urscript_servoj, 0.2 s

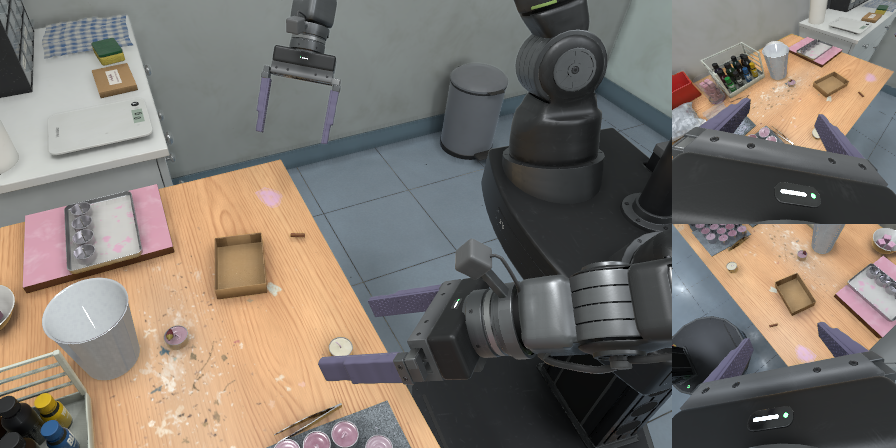R joints 14 14 -29 109 34 57 46, 462 -364 181, 33 50 -80, 92 -37 14, 110. L joints -84 -20 -88 147 -25 -8 134, 486 122 226, 68 -48 -55, -69 -69 -24, 110. Torso joints 542. Camera 597 437 721, -19 -70 -69, -96 27 0
servoj([0.2450, 0.2456, -0.5007, 1.8958, 0.5991, 0.9877, 0.7968]) # right
rq_move(0) # right
servoj([-1.4644, -0.3533, -1.5415, 2.5608, -0.4392, -0.1398, 2.3308]) # left
rq_move(0) # left
set_torso([0.542])

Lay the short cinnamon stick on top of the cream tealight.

servoj([0.3329, 0.3664, -0.3663, 1.8779, 0.6446, 0.9684, 0.7750]) # right
servoj([-1.4615, -0.3551, -1.5381, 2.5596, -0.4399, -0.1368, 2.3309]) # left
